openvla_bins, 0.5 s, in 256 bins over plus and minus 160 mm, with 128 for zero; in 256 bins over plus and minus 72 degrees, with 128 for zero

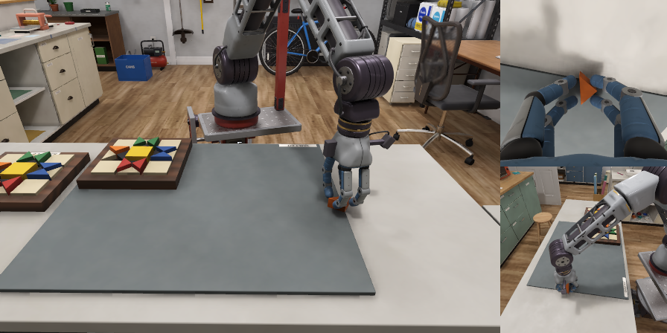R 194 63 698, 0 86 50, 22 49 -84, 20, tips 18 -18 147, 18 18 146, -18 18 146, -18 -18 146. Camera 443, 0 -86 -50

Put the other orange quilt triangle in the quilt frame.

128 128 128 128 128 128 0 128 135 128 128 124 128 128 121 128 128 135 128
